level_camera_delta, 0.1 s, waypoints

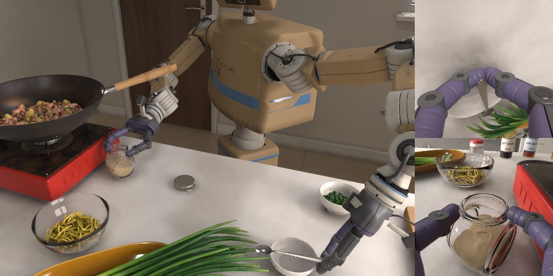R -219 446 747, -37 14 -92, -93 0 37, 44, tips 0 -31 146, 0 30 146. L 199 480 419, -52 84 -16, -35 -38 -86, 0, tips 0 7 145, 0 -4 146. Camera 514, 0 48 88, 100 0 0

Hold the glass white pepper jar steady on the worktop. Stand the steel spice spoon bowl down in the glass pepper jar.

R500500500500500500485t500512498i500485497 L501498500t500491496i500512494
